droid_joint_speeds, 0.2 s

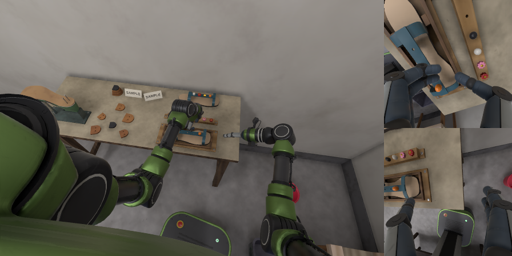R joints -5 11 83 57 -86 79, 573 -45 113, 23 31 -92, 20 -94 -27, 126, tips 0 -75 146, 12 74 147, -12 74 147. L joints 1 9 87 15 -56 157, 594 202 79, 3 -1 -100, 95 -32 3, 24, tips 0 20 130, 12 -20 130, -12 -22 137. Torso joints 712. Camera 99 24 922, 48 18 -86, 36 -93 0

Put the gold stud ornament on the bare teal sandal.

[0.00, 0.00, -0.01, 0.00, 0.00, -0.01, 0.00, 0.000, 0.000, 0.000, 0.000, 0.000, 0.000, 0.000, 0.000, 0.000, 0.45, 0.21, -0.30, 0.37, -0.02, -0.57, 0.82, 0.000, 0.000, 0.000, 0.000, 0.000, 0.000, 0.000, 0.010, -0.020, 0.001]
